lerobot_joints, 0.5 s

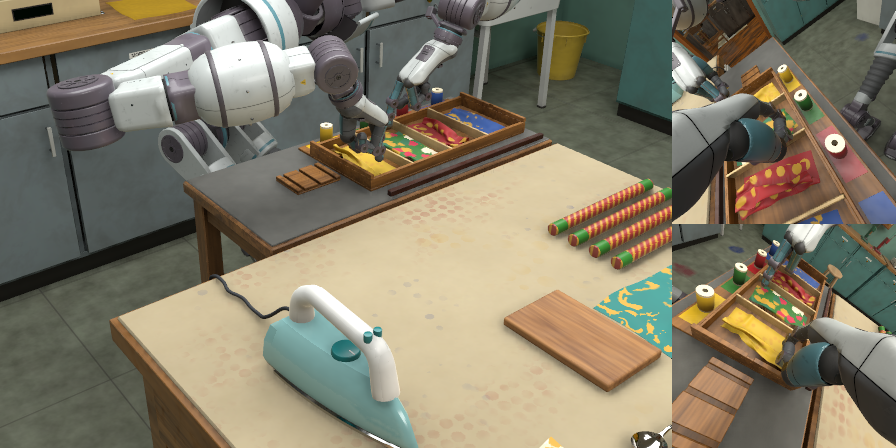R joints -25 90 72 137 109 -71 -24, 465 -309 51, -6 -13 -99, 35 93 -15, 0, tips 44 96 117, 40 136 150, 7 49 80. L joints 139 42 -94 132 112 -60 -24, 455 -8 54, 4 12 -99, 35 93 13, 0, tips 45 -96 117, 40 -136 150, 7 -50 80. Torso joints 275. Base. Camera 1221 -1619 808, -45 73 -51, 85 53 0
{"right_j1.pos": -25.2, "right_j2.pos": 89.7, "right_j3.pos": 72.0, "right_j4.pos": 136.8, "right_j5.pos": 109.1, "right_j6.pos": -70.9, "right_j7.pos": -23.5, "right_grip.pos": 0, "right_thumb_x.pos": 44.2, "right_thumb_y.pos": 95.8, "right_thumb_z.pos": 116.6, "right_index_x.pos": 40.3, "right_index_y.pos": 135.9, "right_index_z.pos": 149.7, "right_middle_x.pos": 7.2, "right_middle_y.pos": 49.4, "right_middle_z.pos": 80.5, "left_j1.pos": 139.2, "left_j2.pos": 42.0, "left_j3.pos": -93.7, "left_j4.pos": 132.4, "left_j5.pos": 112.3, "left_j6.pos": -60.1, "left_j7.pos": -24.4, "left_grip.pos": 0, "left_thumb_x.pos": 44.6, "left_thumb_y.pos": -95.7, "left_thumb_z.pos": 116.9, "left_index_x.pos": 40.5, "left_index_y.pos": -136.2, "left_index_z.pos": 149.5, "left_middle_x.pos": 7.5, "left_middle_y.pos": -49.9, "left_middle_z.pos": 79.9, "t1.pos": 275.2, "forward.pos": 0.0, "left.pos": 0.0, "turn_left.pos": 0.0}

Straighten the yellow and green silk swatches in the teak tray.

{"right_j1.pos": -25.8, "right_j2.pos": 89.4, "right_j3.pos": 71.2, "right_j4.pos": 137.0, "right_j5.pos": 108.1, "right_j6.pos": -70.2, "right_j7.pos": -23.9, "right_grip.pos": 0, "right_thumb_x.pos": 44.1, "right_thumb_y.pos": 95.7, "right_thumb_z.pos": 116.6, "right_index_x.pos": 39.7, "right_index_y.pos": 136.0, "right_index_z.pos": 149.5, "right_middle_x.pos": 7.3, "right_middle_y.pos": 49.3, "right_middle_z.pos": 79.9, "left_j1.pos": 138.9, "left_j2.pos": 42.2, "left_j3.pos": -95.1, "left_j4.pos": 132.6, "left_j5.pos": 111.3, "left_j6.pos": -59.2, "left_j7.pos": -24.8, "left_grip.pos": 0, "left_thumb_x.pos": 44.6, "left_thumb_y.pos": -95.7, "left_thumb_z.pos": 117.7, "left_index_x.pos": 40.5, "left_index_y.pos": -136.0, "left_index_z.pos": 149.6, "left_middle_x.pos": 7.4, "left_middle_y.pos": -49.9, "left_middle_z.pos": 79.8, "t1.pos": 276.5, "forward.pos": 0.0, "left.pos": 0.1, "turn_left.pos": 0.0}
